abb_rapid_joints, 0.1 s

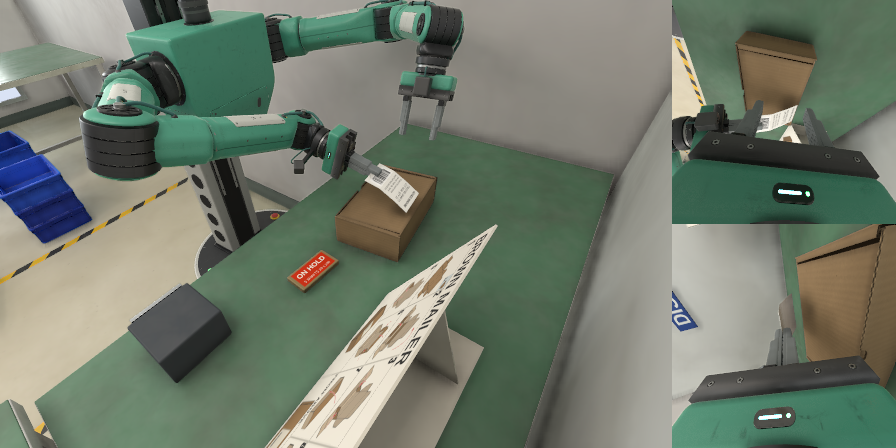R joints 98 33 -112 120 11 -77 16, 660 -93 931, 95 6 -30, -30 -2 -95, 0. L joints 98 21 -87 72 106 -81 -35, 702 31 983, 2 -35 -94, 100 7 0, 60. Torso joints 518. Base. Camera 970 -648 1339, -46 59 -66, 82 56 -7
T_ROB_R: MoveAbsJ [97.7,33.2,-112.2,119.8,11.0,-77.4,16.2], vmax, fine, tool0;
T_ROB_R: g_MoveTo 0.0;
T_ROB_L: MoveAbsJ [97.6,21.2,-86.8,71.9,106.4,-81.0,-35.1], vmax, fine, tool0;
T_ROB_L: g_MoveTo 60.0;
Set_torso [518.2];
Set_base [0.0,0.0,0.0];

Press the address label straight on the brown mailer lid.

T_ROB_R: MoveAbsJ [97.6,31.6,-111.8,118.3,11.5,-77.0,16.1], vmax, fine, tool0;
T_ROB_L: MoveAbsJ [97.6,21.2,-86.8,71.9,106.5,-81.1,-35.1], vmax, fine, tool0;
Set_torso [516.6];
